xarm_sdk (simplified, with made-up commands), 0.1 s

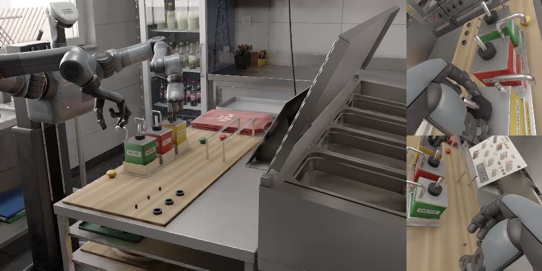R 526 -319 244, 1 0 -100, 59 81 1, 36, tips 17 21 124, 26 73 125, 6 73 125, -13 40 66. L 512 97 156, -1 2 -100, -53 85 3, 19, tips 17 -22 123, 26 -69 125, 6 -44 67, -13 -41 59. Base. Camera 1390 -1450 649, -41 86 -31, 90 43 -2
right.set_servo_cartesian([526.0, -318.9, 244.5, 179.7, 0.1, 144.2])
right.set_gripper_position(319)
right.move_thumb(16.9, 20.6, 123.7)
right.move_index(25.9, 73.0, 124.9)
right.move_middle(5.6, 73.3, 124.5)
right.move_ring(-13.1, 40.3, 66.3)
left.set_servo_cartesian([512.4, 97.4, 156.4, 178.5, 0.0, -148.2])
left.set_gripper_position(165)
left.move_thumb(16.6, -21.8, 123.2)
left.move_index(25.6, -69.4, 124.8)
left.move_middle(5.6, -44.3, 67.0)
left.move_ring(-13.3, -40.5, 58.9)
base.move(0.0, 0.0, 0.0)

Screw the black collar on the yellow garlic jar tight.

right.set_servo_cartesian([526.2, -318.3, 244.8, 179.7, 0.1, 144.2])
right.set_gripper_position(323)
right.move_thumb(17.0, 21.2, 123.6)
right.move_index(26.2, 73.2, 124.9)
right.move_ring(-13.4, 39.9, 66.1)
left.set_servo_cartesian([512.4, 95.3, 156.3, 179.1, -0.9, -171.8])
left.set_gripper_position(32)
left.move_thumb(17.4, -30.8, 121.4)
left.move_index(24.6, -58.0, 121.9)
left.move_middle(5.6, -44.3, 64.0)
left.move_ring(-13.2, -41.0, 57.8)
